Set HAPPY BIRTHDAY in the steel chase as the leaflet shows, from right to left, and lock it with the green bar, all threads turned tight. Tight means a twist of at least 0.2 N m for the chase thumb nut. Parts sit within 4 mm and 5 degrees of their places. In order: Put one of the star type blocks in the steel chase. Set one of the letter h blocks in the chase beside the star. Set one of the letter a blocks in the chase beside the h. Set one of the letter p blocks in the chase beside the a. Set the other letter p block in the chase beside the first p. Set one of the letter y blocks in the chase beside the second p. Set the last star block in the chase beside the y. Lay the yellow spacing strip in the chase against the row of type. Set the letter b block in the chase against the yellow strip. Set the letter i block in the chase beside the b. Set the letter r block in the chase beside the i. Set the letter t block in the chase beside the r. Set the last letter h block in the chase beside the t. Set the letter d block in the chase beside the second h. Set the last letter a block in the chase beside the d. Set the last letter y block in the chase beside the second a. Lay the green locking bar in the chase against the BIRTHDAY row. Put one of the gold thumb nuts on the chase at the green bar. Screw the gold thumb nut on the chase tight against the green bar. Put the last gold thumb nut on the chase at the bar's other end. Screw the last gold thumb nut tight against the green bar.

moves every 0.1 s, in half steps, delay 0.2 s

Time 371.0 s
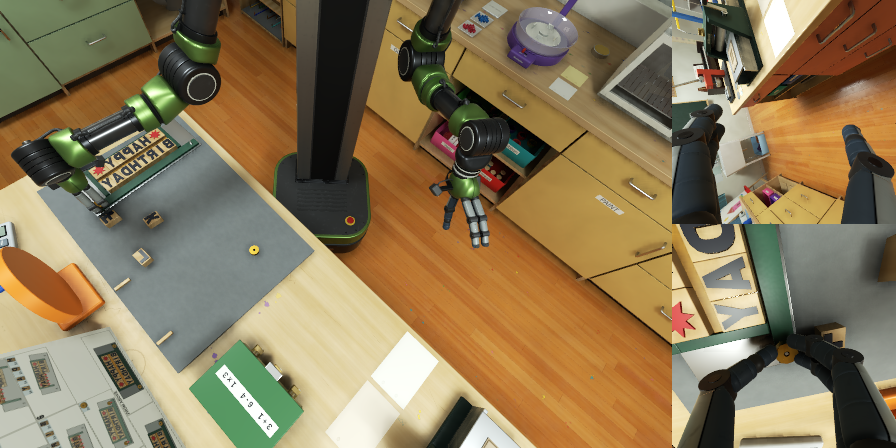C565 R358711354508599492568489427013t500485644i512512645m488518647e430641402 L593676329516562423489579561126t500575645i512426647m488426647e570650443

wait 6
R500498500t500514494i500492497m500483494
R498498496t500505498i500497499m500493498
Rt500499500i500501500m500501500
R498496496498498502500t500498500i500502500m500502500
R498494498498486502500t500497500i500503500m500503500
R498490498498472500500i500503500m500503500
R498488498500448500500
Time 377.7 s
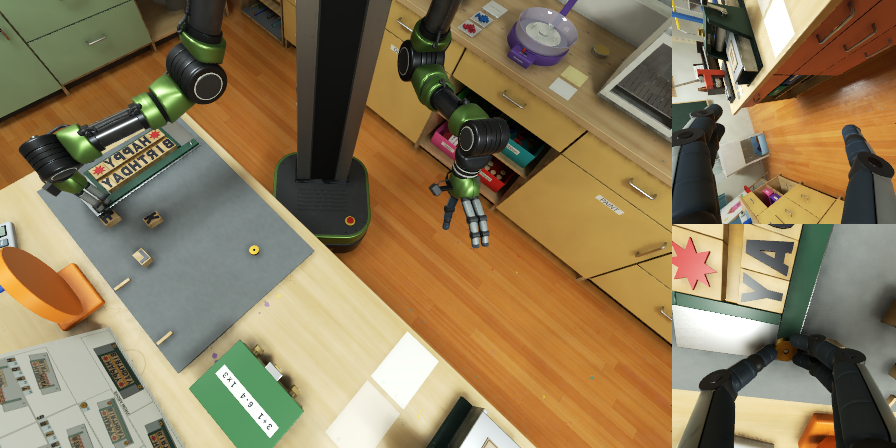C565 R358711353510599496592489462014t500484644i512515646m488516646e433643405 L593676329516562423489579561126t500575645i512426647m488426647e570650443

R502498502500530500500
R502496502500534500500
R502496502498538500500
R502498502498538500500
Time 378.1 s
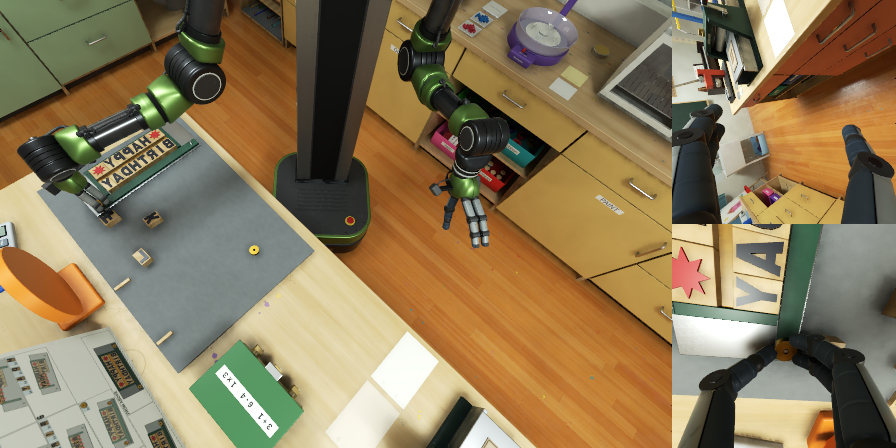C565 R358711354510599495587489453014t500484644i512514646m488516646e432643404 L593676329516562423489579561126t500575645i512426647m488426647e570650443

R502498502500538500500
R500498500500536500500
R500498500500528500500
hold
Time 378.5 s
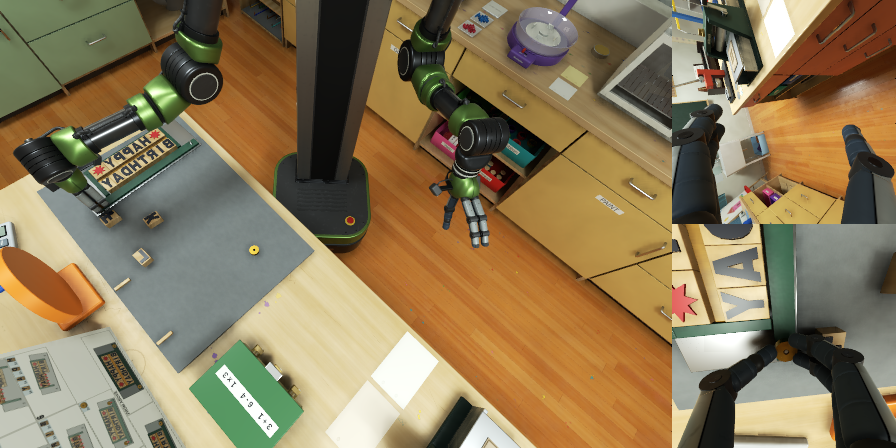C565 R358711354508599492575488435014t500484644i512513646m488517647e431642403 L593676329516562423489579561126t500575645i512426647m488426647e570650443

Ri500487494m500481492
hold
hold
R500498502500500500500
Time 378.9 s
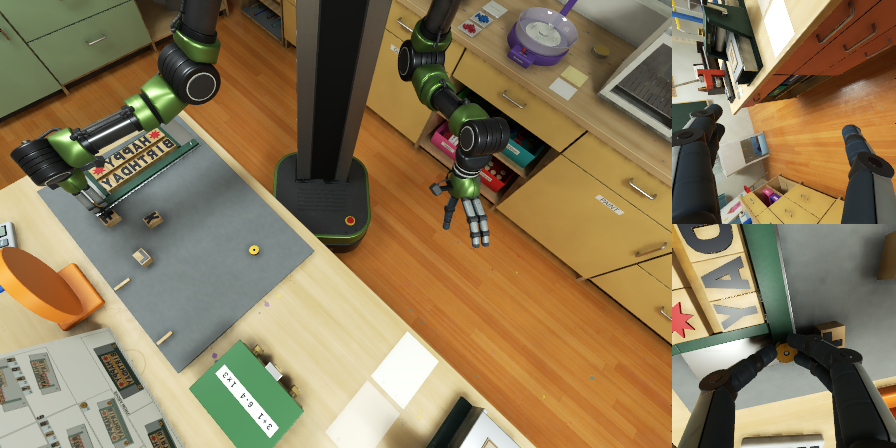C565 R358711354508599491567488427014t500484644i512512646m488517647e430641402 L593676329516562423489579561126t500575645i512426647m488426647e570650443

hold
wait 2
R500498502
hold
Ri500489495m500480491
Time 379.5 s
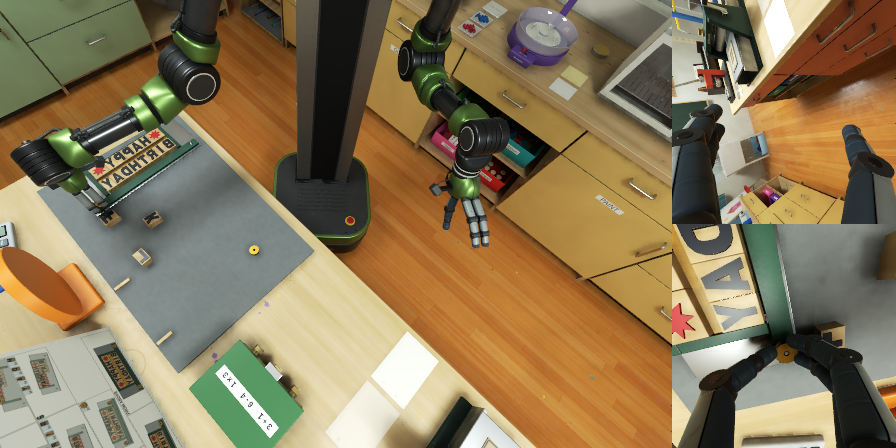C565 R358711354508599492567489426013t500484644i512511645m488518647e430641402 L593676329516562423489579561126t500575645i512426647m488426647e570650443

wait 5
R500498498t500515493i500491496m500483493
R498498496t500506498i500496499m500493498
R498498496500498502500t500499500i500501500m500501500
R498496496498496502500t500498500i500502500m500502500
R498494496498486502500t500497500i500503500m500503500
R498490496498474500500t500497500i500503500m500503500
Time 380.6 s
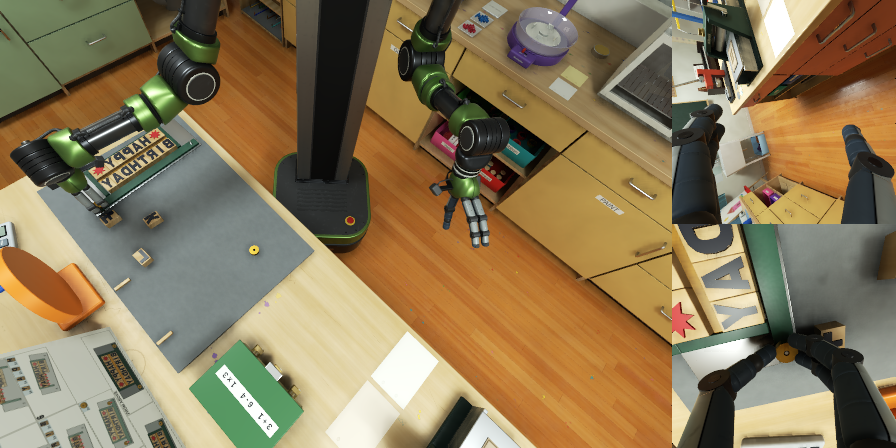C565 R358711354508599492567489427017t500483645i512513646m488519647e430641402 L593676329516562423489579561126t500575645i512426647m488426647e570650443

R498488498500450500500i500503500
R500490500500430500500m500501500
R502496502500414500500t500501500
R500500500500412502500t500499500i500504500
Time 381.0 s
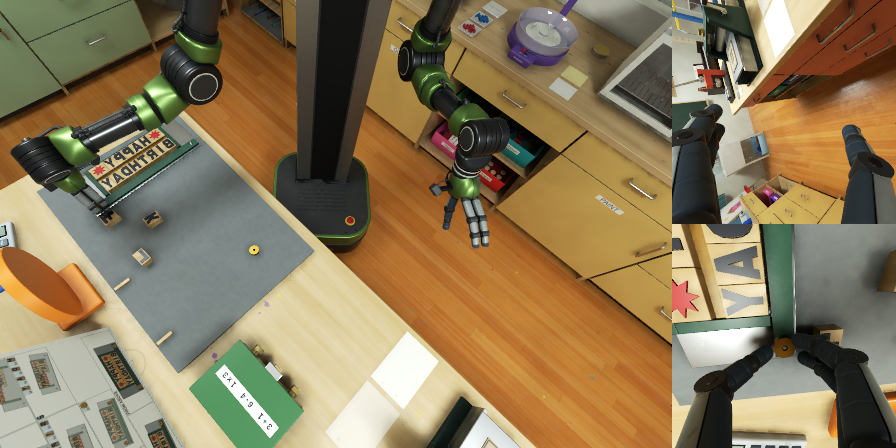C565 R358710353508599492577489437023t500480645i512516646m488522647e431642403 L593676329516562423489579561126t500575645i512426647m488426647e570650443

R500504500500426502500
R500506502500446502500t500498501i500504501
R500504502498470500500t500498501
R500502502498486500500
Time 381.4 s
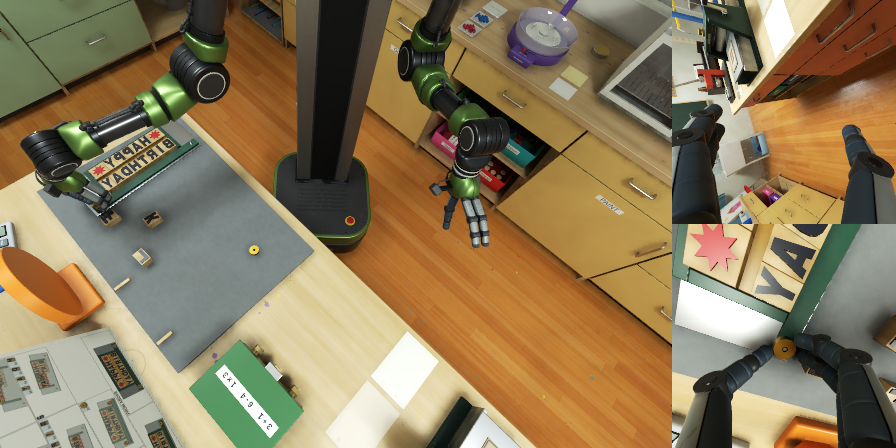C565 R358710353511599499598489486025t500479645i512520646m488522647e434644406 L593676329516562423489579561126t500575645i512426647m488426647e570650443

hold
R502498502
hold
hold
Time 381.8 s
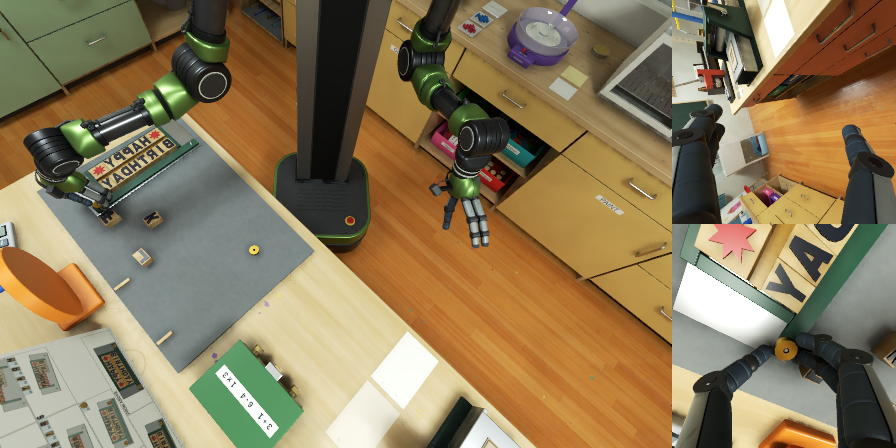C565 R357711353511599499599489495028t500477646i512521647m488522647e435644408 L593676329516562423489579561126t500575645i512426647m488426647e570650443

hold
Rt500505500i500495500m500494500
R502500502500502500500
Rt500505500i500494500m500494500
Rt500501500i500494500m500494500
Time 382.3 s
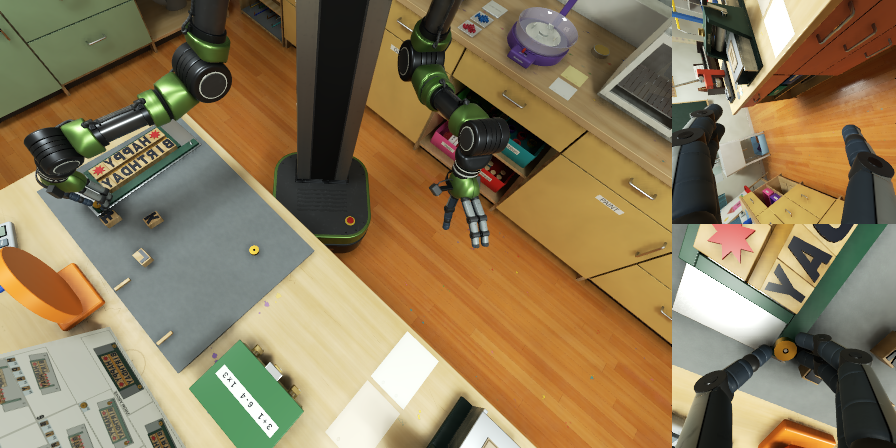C565 R358711353511599499599489495023t500479646i512520647m488520647e435644408 L593676329516562423489579561126t500575645i512426647m488426647e570650443

R502498502500502500500t500504499i500497499m500496499
Rt500513495i500491496m500491496
R500500502t500521490i500486493m500485493
R500500502500504500500t500523489i500484493m500484493
R500498502500512500500m500483493
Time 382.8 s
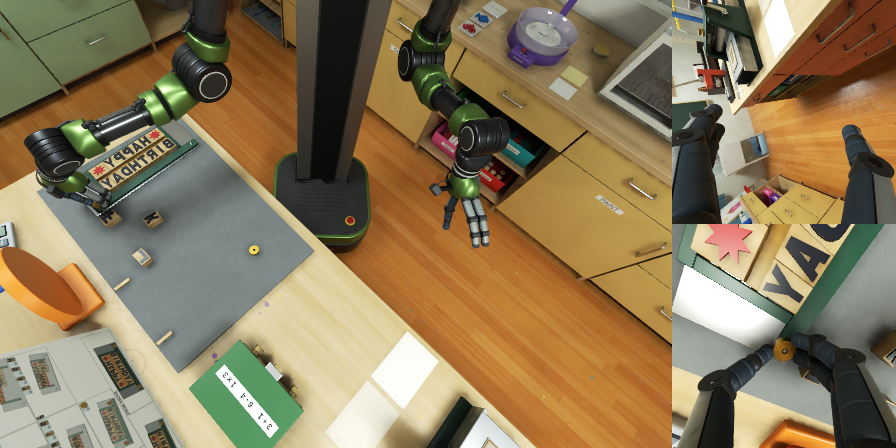C565 R358711353511599499599489494018t500481646i512516647m488516647e435644408 L593676329516562423489579561126t500575645i512426647m488426647e570650443

R502496502500522500500t500521491
R502496502500530500500
R502496502500534500500
R500498502500536500500
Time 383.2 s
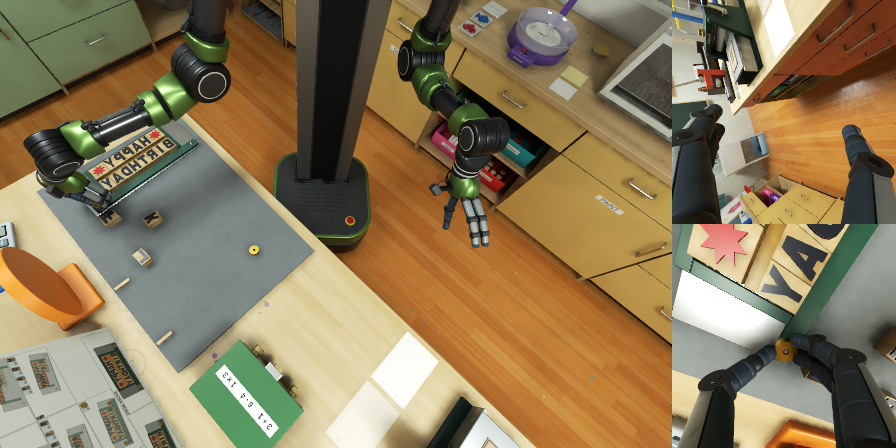C565 R358711353511599499599489490016t500483644i512515646m488516646e435644407 L593676329516562423489579561126t500575645i512426647m488426647e570650443

R500498500500538502500
R500498500500538502500t500520491m500480492
R500498500500536500500
R500498500500526500500
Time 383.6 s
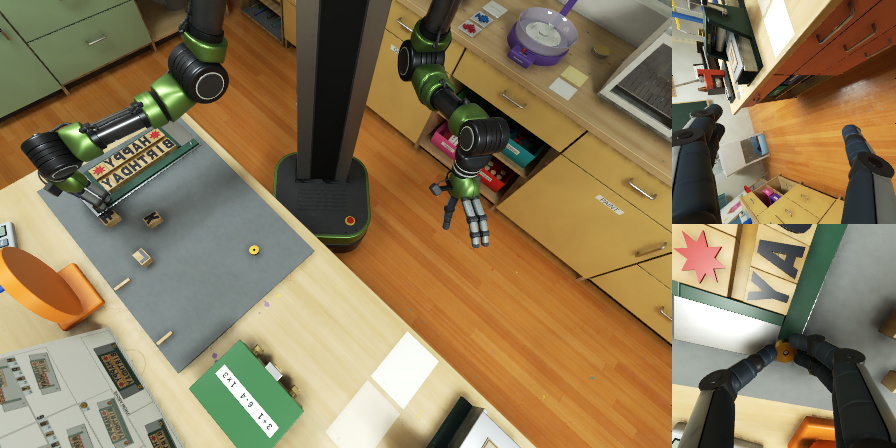C565 R358711354511599496594489468014t500484644i512514646m488518647e434643406 L593676329516562423489579561126t500575645i512426647m488426647e570650443

hold
hold
R500496498498502500500i500488495m500479491
hold
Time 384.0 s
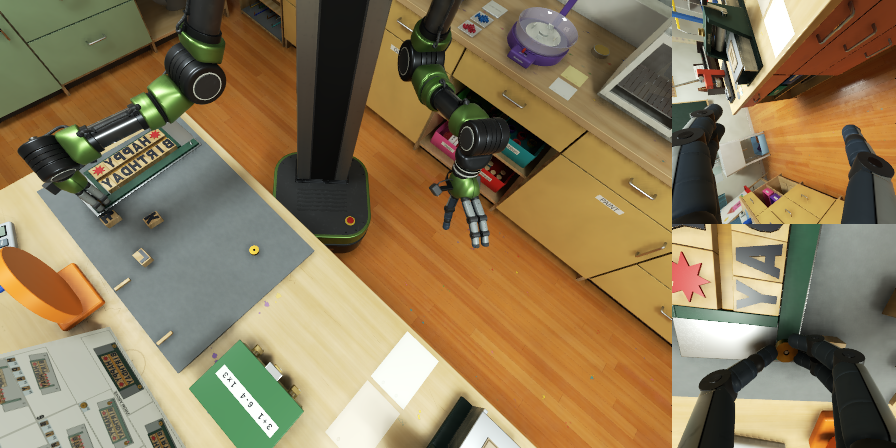C565 R358711354510599495588489453014t500485644i512513645m488517647e433643404 L593676329516562423489579561126t500575645i512426647m488426647e570650443

hold
R500498502500500500500
hold
hold
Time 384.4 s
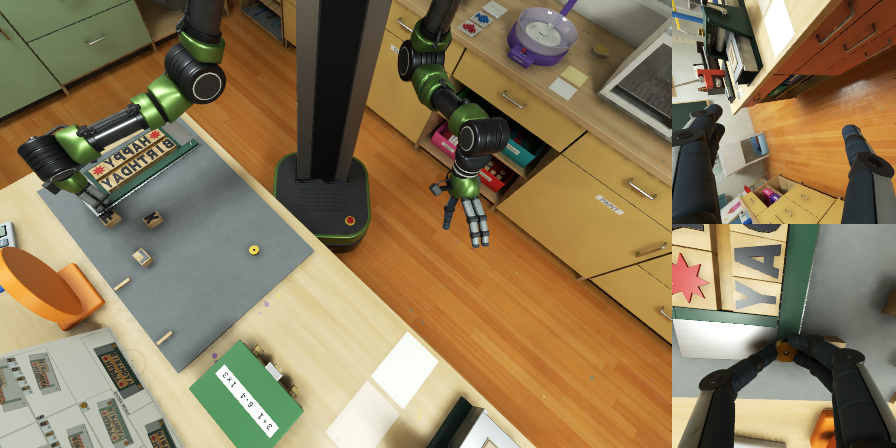C565 R358711354510599495587489453014t500485644i512513645m488517647e433643404 L593676329516562423489579561126t500575645i512426647m488426647e570650443

hold
R502498500t500516493i500490496m500482492
R502498498t500507498i500496499m500492498
Rt500499500i500501500m500501500
R500496498498498500500t500498500i500502500m500502500
R500496498498488500500t500497500i500503500m500503500
R500496500500480500500t500497500i500503500m500503500
R502496502500482500500
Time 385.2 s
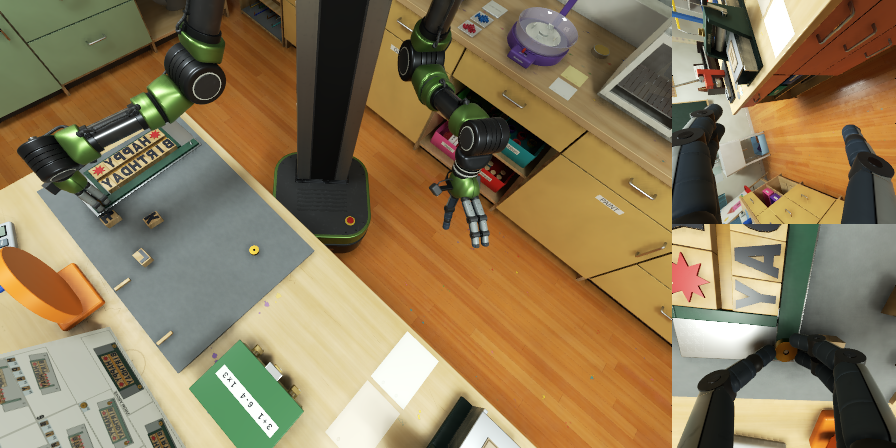C565 R358711354510599495588489453018t500482645i512515646m488519647e433643404 L593676329516562423489579561126t500575645i512426647m488426647e570650443

R502498502t500500499
Rt500501500
Rt500499500i500503500
Rt500498501
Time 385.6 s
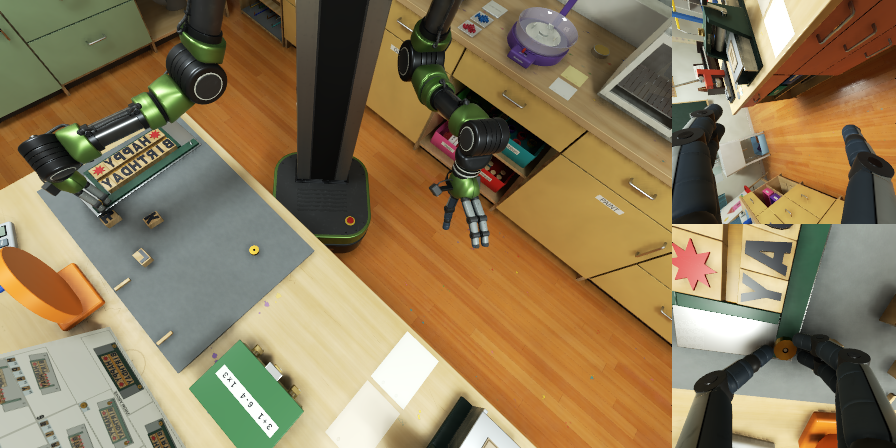C565 R358711353510599495592489462023t500480644i512518646m488522647e433643405 L593676329516562423489579561126t500575645i512426647m488426647e570650443

Rt500501501i500497501m500494499
Rt500503501i500497501
R502500502i500496501m500494500
R502500502500502500500t500504500i500495500m500495500
Rt500499500i500494500m500500499
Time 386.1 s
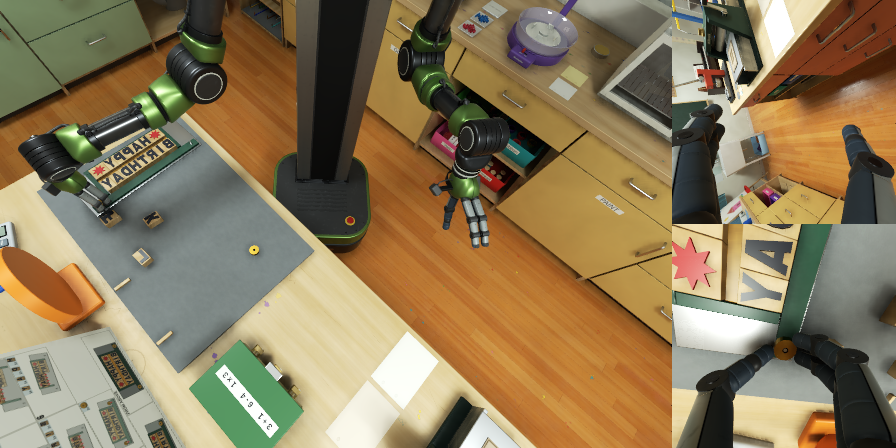C565 R358711353510599495592489462020t500481645i512517647m488518647e433643405 L593676329516562423489579561126t500575645i512426647m488426647e570650443

Rt500508497i500494497m500494497
Rt500516493i500488495m500488495
R500500502500502500500t500517493m500487496
R500498502500504500500t500515494m500489497
